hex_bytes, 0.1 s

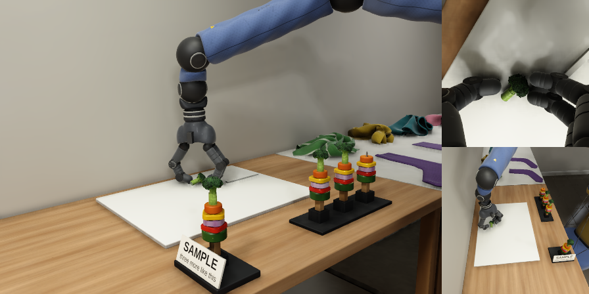R -73 335 1072, 2 100 0, 96 -2 -29, 38, tips 0 -32 159, 15 29 160, -15 29 160. Camera 349, -1 21 98, 100 4 0

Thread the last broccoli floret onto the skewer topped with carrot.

7FB7FF7FF8127FD8C3CF480081A7F58007E67F38007F37F3
